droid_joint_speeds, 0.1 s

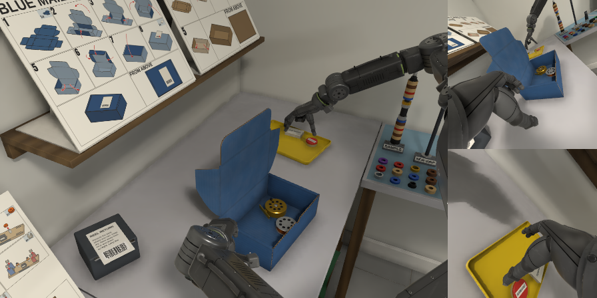R joints 32 94 -59 100 72 -28 25, 445 -505 859, -1 1 -100, 100 -9 -1, 81, tips 13 -10 103, 21 89 104, 6 90 105, -8 34 55, -18 33 50. L joints 77 52 -93 90 133 -48 -60, 506 132 911, -11 -29 -95, -23 94 -26, 60, tips 13 -3 104, 18 -75 105, 3 -76 105, -11 -77 102, -23 -78 91. Torso joints 707. Base. Camera 359 652 1507, 25 -80 -54, -95 -30 0

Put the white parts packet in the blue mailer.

[0.05, -0.35, 0.12, -1.02, 0.73, -0.10, -0.89, 0.00, 0.000, 0.000, 0.000, 0.000, 0.000, 0.000, 0.000, 0.000, 0.000, 0.000, 0.000, 0.000, 0.000, 0.000, 0.000, 0.00, 0.00, 0.00, 0.00, 0.00, 0.00, 0.00, 0.26, 0.000, 0.000, 0.000, 0.000, 0.000, 0.000, 0.000, 0.000, 0.000, 0.000, 0.000, 0.000, 0.000, 0.000, 0.000, 0.000, 0.000, 0.000, 0.00]
